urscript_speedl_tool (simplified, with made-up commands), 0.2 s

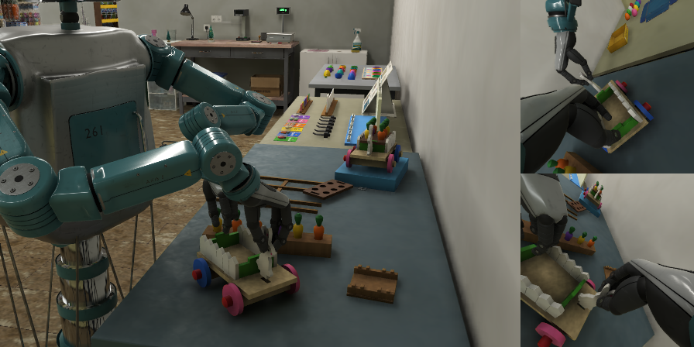R 14 419 844, 3 100 1, 82 -3 58, 3, tips 16 39 124, 24 57 125, 7 57 126. L -82 442 983, 0 100 0, -57 0 82, 13, tips 15 -27 125, 15 -67 126, 6 -43 74. Base. Camera 1403, 0 32 95, 100 0 0

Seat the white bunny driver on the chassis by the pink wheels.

right: speedl(in_tool([0.004, 0.003, 0.011, -0.04, -0.02, 0.00]), a=5)
right: rq_move(255)
right: set_thumb([0.000, 0.000, 0.000])
right: set_index([0.000, 0.000, 0.000])
right: set_middle([0.000, 0.000, 0.000])
left: speedl(in_tool([0.000, 0.000, 0.000, 0.00, 0.00, 0.00]), a=5)
left: rq_move(220)
left: set_thumb([0.000, 0.000, 0.000])
left: set_index([0.000, 0.000, 0.000])
left: set_middle([0.000, 0.000, 0.000])
set_base([0.000, 0.000, 0.00])
